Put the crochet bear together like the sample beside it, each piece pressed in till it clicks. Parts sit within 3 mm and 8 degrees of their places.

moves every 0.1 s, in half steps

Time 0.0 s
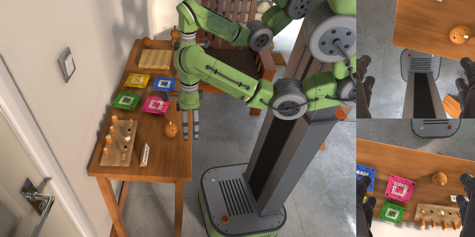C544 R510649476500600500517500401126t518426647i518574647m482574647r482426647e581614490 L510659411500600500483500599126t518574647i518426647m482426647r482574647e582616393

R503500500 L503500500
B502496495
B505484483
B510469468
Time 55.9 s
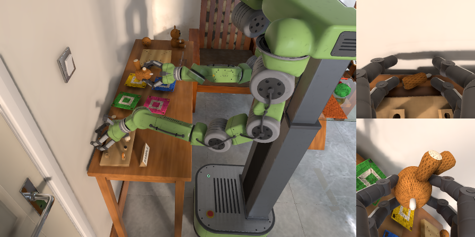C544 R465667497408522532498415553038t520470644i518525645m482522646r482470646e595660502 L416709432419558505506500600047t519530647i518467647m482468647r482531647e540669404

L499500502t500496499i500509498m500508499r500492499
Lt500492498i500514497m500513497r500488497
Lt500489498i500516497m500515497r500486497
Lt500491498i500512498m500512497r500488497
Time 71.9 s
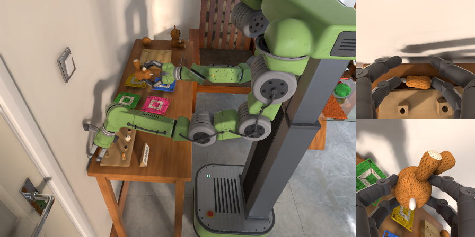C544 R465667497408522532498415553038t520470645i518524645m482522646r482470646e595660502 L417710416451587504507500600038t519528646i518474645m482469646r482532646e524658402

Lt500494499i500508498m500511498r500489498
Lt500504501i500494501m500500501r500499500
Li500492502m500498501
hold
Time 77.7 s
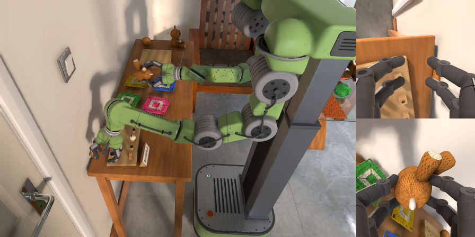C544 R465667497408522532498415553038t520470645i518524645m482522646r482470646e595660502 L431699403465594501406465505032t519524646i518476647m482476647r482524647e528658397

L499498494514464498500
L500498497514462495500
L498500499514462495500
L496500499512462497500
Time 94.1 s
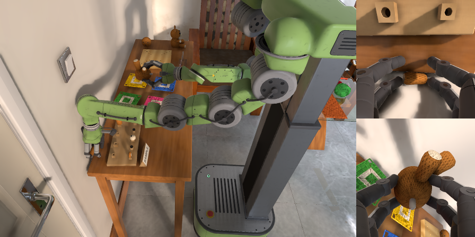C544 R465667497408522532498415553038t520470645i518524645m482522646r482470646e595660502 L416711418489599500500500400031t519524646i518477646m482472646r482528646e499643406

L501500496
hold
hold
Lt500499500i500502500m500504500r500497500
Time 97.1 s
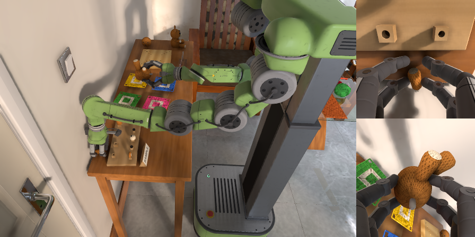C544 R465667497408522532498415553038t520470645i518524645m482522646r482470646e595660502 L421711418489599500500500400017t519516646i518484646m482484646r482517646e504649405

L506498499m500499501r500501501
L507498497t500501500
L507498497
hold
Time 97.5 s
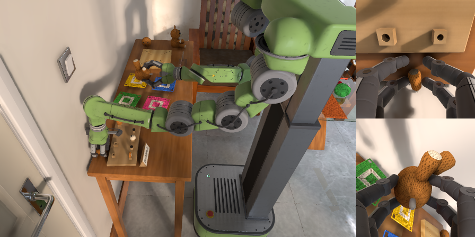C544 R465667497408522532498415553038t520470645i518524645m482522646r482470646e595660502 L422711417489599500500500400019t519517646i518482647m482482647r482518647e505649405

hold
hold
hold
Lt500506500i500495500m500494500r500505500
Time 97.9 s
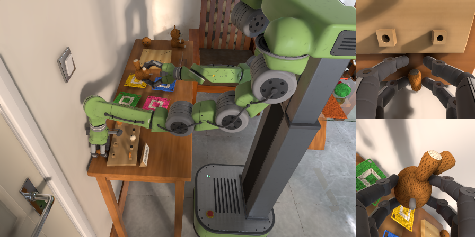C544 R465667497408522532498415553038t520470645i518524645m482522646r482470646e595660502 L422711417489599500500500400019t519518646i518482647m482482647r482518647e505649405

L503498500i500494500r500506500
L503496500
hold
L500494500499498509500
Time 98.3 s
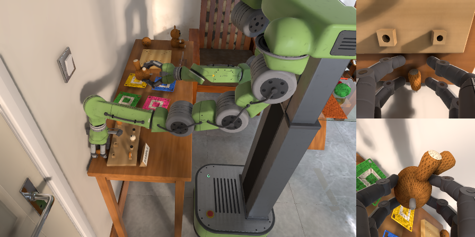C544 R465667497408522532498415553038t520470645i518524645m482522646r482470646e595660502 L422711417489599500500500400031t519523646i518477647m482477647r482523647e505649405

L498494499500496517500
L497494500499496526500
L496494499498494530500
L496494499498494533500
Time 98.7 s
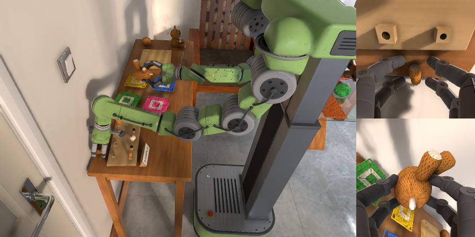C544 R465667497408522532498415553038t520470645i518524645m482522646r482470646e595660502 L421710417473596499503499400031t519523646i518476647m482476647r482524647e513657404

L494494498497494535500
L493496500496494536500
L494498501498492538500
L496500499499494536500
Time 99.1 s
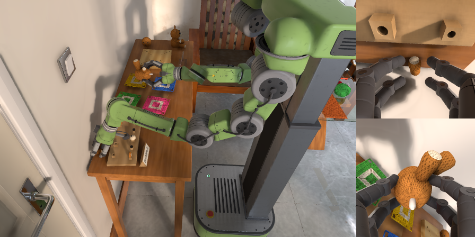C544 R465667497408522532498415553038t520470645i518524645m482522646r482470646e595660502 L418709417450587495508499400031t519523646i518476647m482476647r482524647e524665404

L496500499498494533500
L497498500497496528500
L499498502498496523500
L500500500
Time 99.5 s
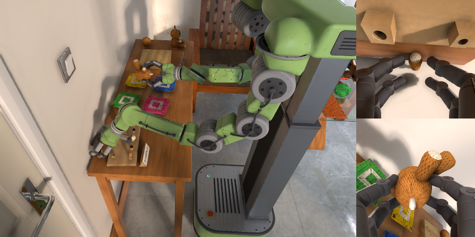C544 R465667497408522532498415553038t520470645i518524645m482522646r482470646e595660502 L417709417434575492512500401031t519523646i518476647m482476647r482524647e533670403

hold
hold
hold
L501500498t500495500i500506500m500506500r500494500
Lt500489500i500511500
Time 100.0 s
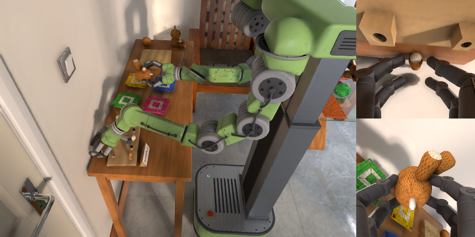C544 R465667497408522532498415553038t520470645i518524645m482522646r482470646e595660502 L417709417433574492512500401029t519522646i518477647m482477647r482523647e533671403

Lt500493501i500506500m500506500r500494500
L500498500t500495500i500506500m500506500r500494500
Lt500498499i500504499m500502499r500498499
Lt500490496i500516494m500513495r500487495
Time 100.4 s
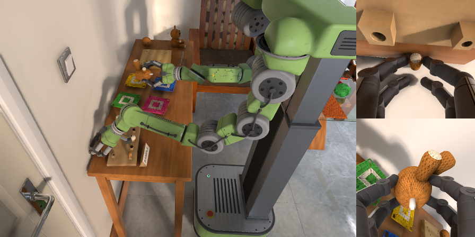C544 R465667497408522532498415553038t520470645i518524645m482522646r482470646e595660502 L416709417433574492512500401018t519516647i518483648m482484647r482516647e533671403

Lt500482491i500527486m500523488r500477488
Lt500477488i500533481m500528484r500472484
L503496500m500520489r500480489
L503492500t500477489i500533483
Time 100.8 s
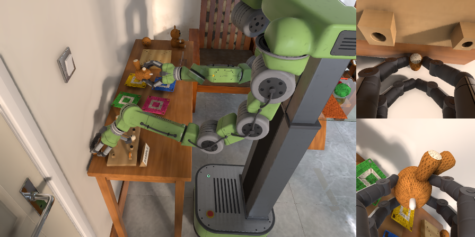C544 R465667497408522532498415553038t520470645i518524645m482522646r482470646e595660502 L416709417433574492512500401014t519514646i518485646m482495642r482505642e533671403

L503486500
L504478498
L508472499
L511470498
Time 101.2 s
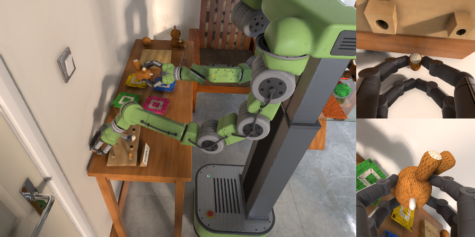C544 R465667497408522532498415553038t520470645i518524645m482522646r482470646e595660502 L417705417433573492512500401014t519514646i518485647m482495642r482505642e533670403

L510476500
L507482500
hold
hold
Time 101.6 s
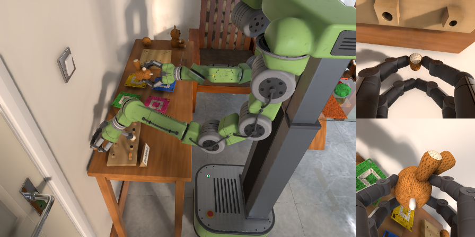C544 R465667497408522532498415553038t520470645i518524645m482522646r482470646e595660502 L419702417433574492512500401014t519514646i518485647m482495642r482505642e534670403

hold
hold
L506490499
L513482499
L526466499497502500500
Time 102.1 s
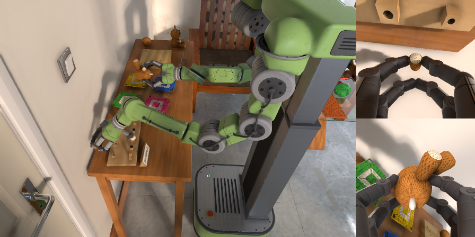C544 R465667497408522532498415553038t520470645i518524645m482522646r482470646e595660502 L419700417433574492512500401014t519514646i518485647m482495642r482505642e535670403

L534458500494508501500
L531462505487516501500
L523476506478524499500
L514490508475530497500
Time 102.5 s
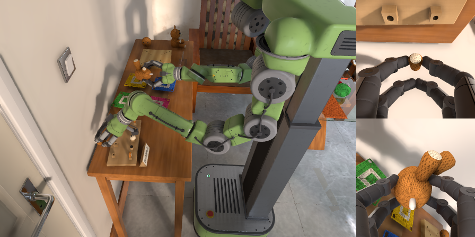C544 R465667497408522532498415553038t520470645i518524645m482522646r482470646e595660502 L425693418432573493501491400014t519514646i518485647m482495642r482505642e539670403

L509496509475532497500
L509500509474530499500
L509498509474530499500
L507498510474530499500
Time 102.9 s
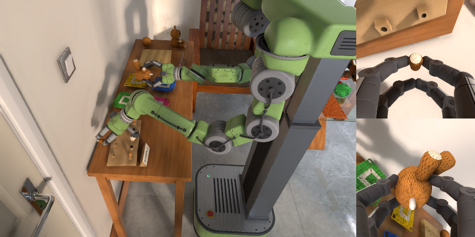C544 R465667497408522532498415553038t520470645i518524645m482522646r482470646e595660502 L427693420431573494479473406014t519514646i518485647m482495642r482505642e540670403

L507498510474530499500
L509500509474530499500
L507500507475530497500
L507498507477530498500
